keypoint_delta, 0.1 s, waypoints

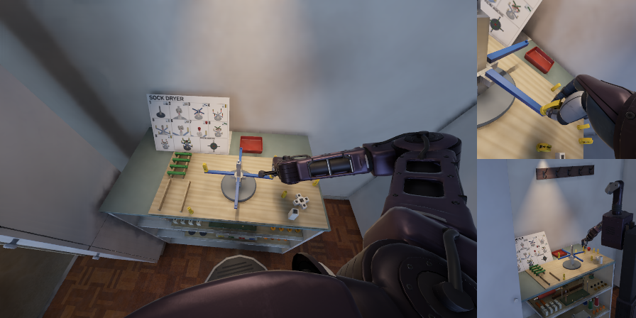R 145 560 346, -2 100 2, 13 -2 99, 2, tips 14 29 104, 15 48 106, 6 38 53, -8 36 47, -18 35 43. Base. Camera 709, 0 80 60, 100 0 0

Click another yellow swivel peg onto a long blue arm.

R499494502501499502499499493t501512496i501489496m500500500r500499501l501499500 B500499500
